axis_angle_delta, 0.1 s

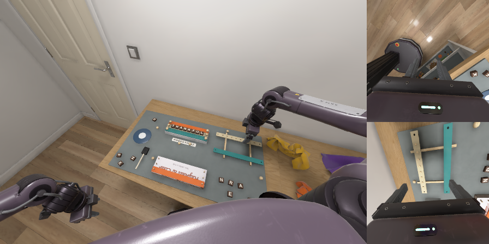R 440 -462 992, 14 -10 -99, -82 54 -17, 110. L 292 335 910, -1 1 -100, 99 10 -1, 47. Base. Head -14 50. Camera 129 -20 1577, 62 -16 -77, -25 -97 0

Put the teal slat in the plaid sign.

right position: -3.9 -1.7 -0.9; rotation: 0.41 0.90 0.17 4.4
left position: 0.0 0.0 0.0; rotation: -0.99 -0.11 0.04 0.1
base: 0.0 0.0 0.0
